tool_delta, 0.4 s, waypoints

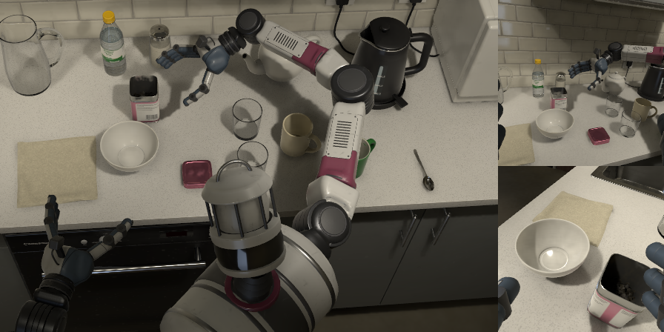R -99 1504 1255, -79 48 -38, -51 -19 84, 106, tips 0 -62 145, 23 61 147, 0 61 147, -23 61 147. L -239 1310 743, 23 7 97, 97 -2 -23, 126, tips 0 76 145, 23 -74 147, 0 -74 147, -23 -74 147. Camera 1695, 5 83 55, 100 -5 0

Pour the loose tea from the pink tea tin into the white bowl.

R480534512480492528501t500500500i500500500m500500500r500500500 L500500500
